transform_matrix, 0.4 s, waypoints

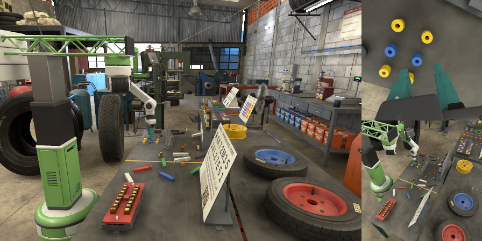R 446 304 77, 0 0 -100, 54 -84 0, 38. Base. Camera 749 -1230 588, -5 97 -25, 100 5 1
matrix: 0.839 0.544 -0.004 0.446 0.544 -0.839 0.000 0.304 -0.003 -0.002 -1.000 0.077; gripper: 0.038
base: 0.000 0.000 0.000

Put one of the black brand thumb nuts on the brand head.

matrix: 0.786 0.618 0.001 0.416 0.618 -0.786 0.003 0.421 0.003 -0.002 -1.000 0.055
